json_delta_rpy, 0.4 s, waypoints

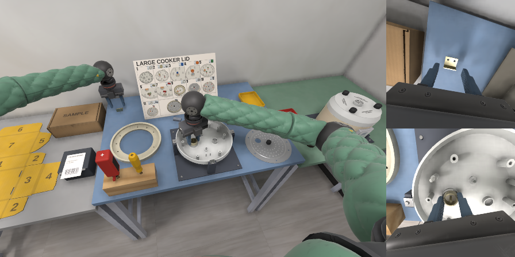R 616 -96 78, 0 0 -100, 34 -94 0, 32. L 958 274 45, 0 0 -100, 8 -100 0, 54. Base. Head -10 48. Camera 144 -13 689, 66 -11 -75, -17 -99 0

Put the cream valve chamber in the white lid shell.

{"right": {"position": {"x": 0.0, "y": 0.2, "z": -7.8}, "rotation": {"roll": 0.0, "pitch": -0.1, "yaw": -0.1}, "grip": 0.00}, "left": {"position": {"x": -0.3, "y": 0.2, "z": 0.2}}, "base": {"forward": 0.1, "left": -0.1, "turn_left": 0.0}}
